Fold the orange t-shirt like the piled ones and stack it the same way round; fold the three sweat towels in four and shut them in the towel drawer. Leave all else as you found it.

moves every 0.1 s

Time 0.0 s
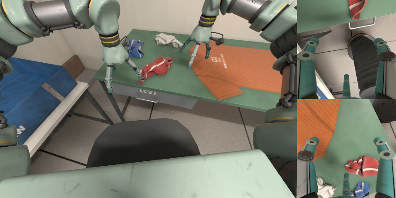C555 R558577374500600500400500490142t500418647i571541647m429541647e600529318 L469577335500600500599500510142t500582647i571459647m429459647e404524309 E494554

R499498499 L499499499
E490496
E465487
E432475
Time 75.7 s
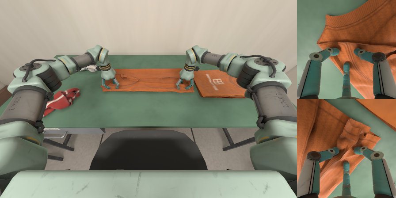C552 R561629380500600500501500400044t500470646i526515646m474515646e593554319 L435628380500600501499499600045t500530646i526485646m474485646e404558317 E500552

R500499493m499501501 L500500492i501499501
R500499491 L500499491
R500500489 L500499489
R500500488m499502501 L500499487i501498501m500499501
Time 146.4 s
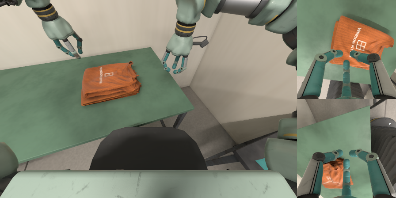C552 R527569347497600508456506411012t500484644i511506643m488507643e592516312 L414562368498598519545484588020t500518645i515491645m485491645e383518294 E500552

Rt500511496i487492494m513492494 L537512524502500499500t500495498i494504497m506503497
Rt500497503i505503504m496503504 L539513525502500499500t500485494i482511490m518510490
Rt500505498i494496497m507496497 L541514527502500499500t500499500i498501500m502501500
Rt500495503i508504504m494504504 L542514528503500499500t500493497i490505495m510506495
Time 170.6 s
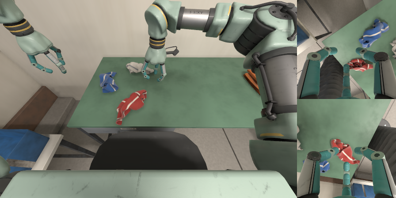C552 R505583352498600501474500404046t500469647i527516647m473516646e572523322 L395569350498599510502490599055t500535647i531482647m469482647e370525280 E500552

R460530506497491500500
R461530505497491500500
R462530505497491500500
R464530504497491500500
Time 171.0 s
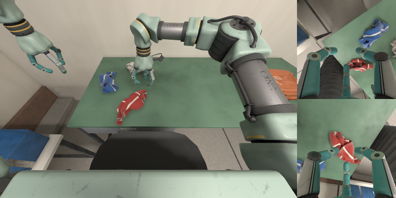C552 R492593354498600496484496401046t500469647i527516647m473516646e558530325 L395569350498599510502490599055t500535647i531482647m469482647e370525280 E500552

R467530504497491500500
R471529503497491500500
R475527503497491500500
R480525502497491500500
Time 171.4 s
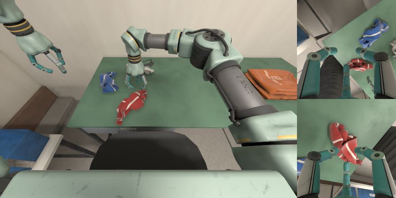C552 R482603355499600492494492401046t500469647i527516647m473516646e546537326 L395569350499599510502490599055t500535647i531482647m469482647e370525280 E500552

R485523501497491500500
R491522500
R495521499498497500500
R498520497498499500500
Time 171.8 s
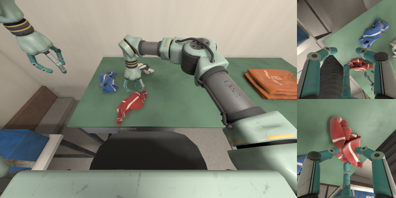C552 R479611356500599489500489401046t500469647i527516647m473516646e539542326 L395569350499599510502490599055t500535647i531482647m469482647e370525280 E500552

R499519497
R499517496498500500500
R500513496
R500508497
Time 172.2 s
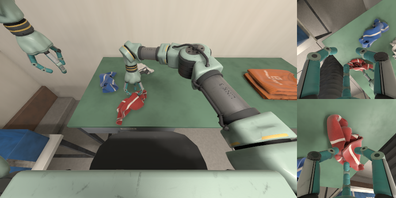C552 R478616355500599486500486401046t500469647i527516647m473516646e537547326 L395569350499599510502490599055t500535647i531482647m469482647e370525280 E500552

hold
hold
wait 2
R502502498
R502506498
